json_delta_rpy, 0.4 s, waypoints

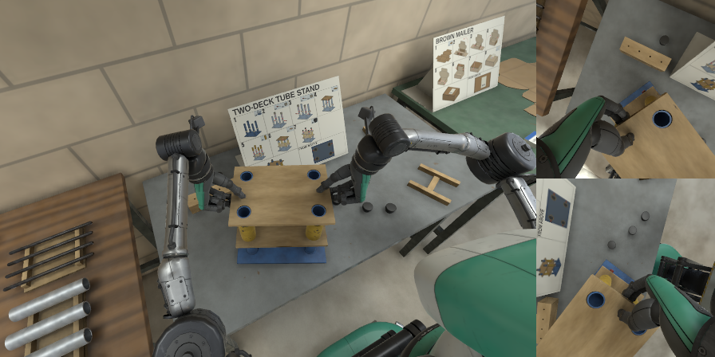R 514 37 239, 36 71 -61, -25 -56 -79, 10, tips 16 40 124, 24 65 125, 7 64 124, -10 43 55, -22 42 50. L 595 237 235, -32 -69 -65, -29 -58 76, 10, tips 15 -36 123, 24 -62 125, 7 -60 125, -11 -43 56, -22 -41 51. Base. Camera 232 303 770, 57 -24 -79, -43 -90 -4

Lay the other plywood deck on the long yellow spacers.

{"right": {"position": {"x": -1.6, "y": -1.0, "z": -12.2}, "rotation": {"roll": -0.3, "pitch": 0.1, "yaw": 0.0}, "grip": 0.00, "thumb": {"thumb_x": 0.5, "thumb_y": 7.3, "thumb_z": -2.3}, "index": {"index_x": -0.7, "index_y": -5.5, "index_z": -1.5}, "middle": {"middle_x": -0.2, "middle_y": -3.6, "middle_z": -1.4}, "ring": {"ring_x": -0.3, "ring_y": -0.5, "ring_z": 0.4}, "little": {"little_x": 0.3, "little_y": 0.0, "little_z": -0.1}}, "left": {"position": {"x": -1.6, "y": 1.5, "z": -11.3}, "rotation": {"roll": 0.7, "pitch": -0.2, "yaw": 0.0}, "grip": 0.00, "thumb": {"thumb_x": 0.9, "thumb_y": -7.2, "thumb_z": -2.1}, "index": {"index_x": -0.9, "index_y": 2.7, "index_z": -0.6}, "middle": {"middle_x": -0.8, "middle_y": 5.4, "middle_z": -2.6}, "ring": {"ring_x": -0.2, "ring_y": -0.3, "ring_z": -0.3}, "little": {"little_x": 0.4, "little_y": 0.0, "little_z": 0.0}}, "base": {"forward": 0.0, "left": -0.1, "turn_left": 0.0}}
